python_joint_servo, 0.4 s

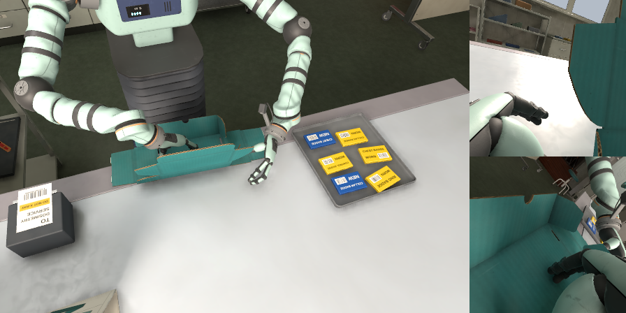R joints 60 37 -51 89 102 -71 -23, 512 -36 793, 7 2 -100, 0 100 2, 81, tips 13 -8 102, 18 89 104, 4 86 105. L joints 55 52 -60 77 140 -17 3, 618 134 811, -1 -87 -49, -100 1 0, 81, tips 12 9 104, 18 -88 105, 3 -90 105. Torso joints 195. Base. Camera 1071 -91 1541, -55 23 -81, 34 94 3
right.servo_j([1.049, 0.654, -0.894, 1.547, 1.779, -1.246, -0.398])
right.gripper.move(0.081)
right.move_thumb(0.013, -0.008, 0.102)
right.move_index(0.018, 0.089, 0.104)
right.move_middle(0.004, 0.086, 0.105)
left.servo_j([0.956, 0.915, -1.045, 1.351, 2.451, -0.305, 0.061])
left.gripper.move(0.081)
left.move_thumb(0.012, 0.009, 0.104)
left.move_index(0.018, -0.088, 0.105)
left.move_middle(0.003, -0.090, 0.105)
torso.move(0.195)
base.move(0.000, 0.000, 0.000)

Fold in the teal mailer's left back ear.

right.servo_j([1.049, 0.647, -0.905, 1.532, 1.769, -1.253, -0.399])
right.gripper.move(0.068)
right.move_thumb(0.011, -0.006, 0.102)
right.move_middle(0.005, 0.080, 0.107)
left.servo_j([0.874, 0.810, -0.923, 1.359, 2.486, -0.354, 0.011])
left.move_thumb(0.013, 0.012, 0.103)
left.move_middle(0.003, -0.089, 0.105)
